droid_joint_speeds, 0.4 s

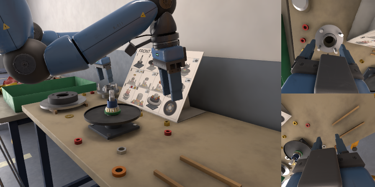R joints 25 9 110 0 -110 -1, 465 -396 188, 14 -6 -99, -42 -91 -1, 47. L joints 5 31 60 1 -80 -5, 662 264 103, 20 1 -98, 0 -100 -1, 82. Torso joints 837. Base. Camera 41 -772 341, 62 74 -26, 76 -65 -2

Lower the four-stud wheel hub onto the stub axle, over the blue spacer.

[0.00, 0.01, -0.01, 0.00, 0.00, 0.00, 0.50, -0.02, 0.06, -0.13, 0.00, 0.08, 0.00, 0.13, 0.000, 0.000, 0.000, 0.000]
